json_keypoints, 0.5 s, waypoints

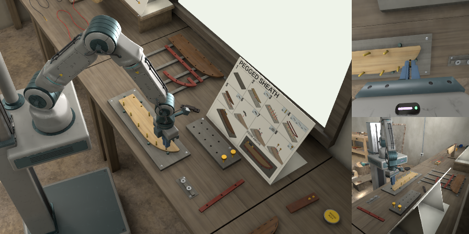R 448 -204 857, 0 0 -100, 22 -98 0, 5. Base. Camera 128 -1191 2190, 23 62 -75, 94 -35 -1
{"arm": {"points": [447.7, -203.8, 977.0, 445.2, -191.7, 857.1, 450.6, -215.8, 857.0]}, "base": [0.0, 0.0, 0.000]}

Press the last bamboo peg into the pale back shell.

{"arm": {"points": [447.4, -203.8, 970.0, 445.2, -193.9, 850.0, 449.6, -213.4, 850.0]}}
